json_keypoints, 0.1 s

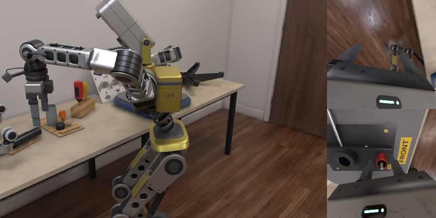R -117 -714 795, 0 0 -100, -83 56 0, 46. L 388 382 1086, 0 0 -100, 0 -100 0, 110. Base. Camera 107 1427 1528, -10 -92 -38, -99 10 2
{"right": {"points": [-116.9, -713.9, 914.5, -89.6, -732.7, 794.6, -143.9, -695.5, 794.5]}, "left": {"points": [388.0, 381.8, 1206.5, 388.2, 316.9, 1086.5, 388.0, 446.9, 1086.5]}, "base": [0.0, 0.0, 0.000]}

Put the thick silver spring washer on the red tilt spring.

{"right": {"points": [-115.8, -713.0, 937.6, -88.5, -731.9, 817.7, -142.8, -694.7, 817.5]}, "left": {"points": [388.0, 382.0, 1206.4, 388.3, 317.0, 1086.4, 388.0, 447.0, 1086.4]}, "base": [0.0, 0.1, 0.000]}
